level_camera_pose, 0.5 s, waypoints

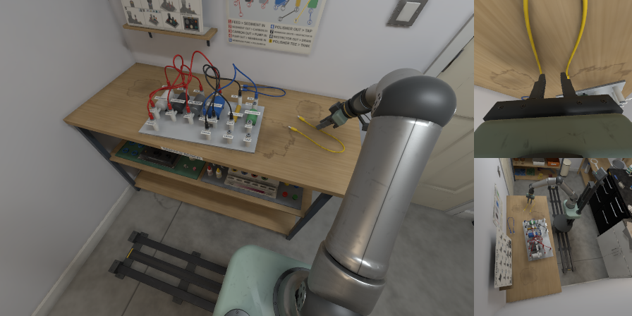R 363 555 590, -39 86 33, -64 0 -77, 30. Base. Camera 1421, 0 80 59, 100 0 0
R591639397461586533436500423030 B500500500

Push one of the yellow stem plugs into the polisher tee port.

R588644411447556564424501436030
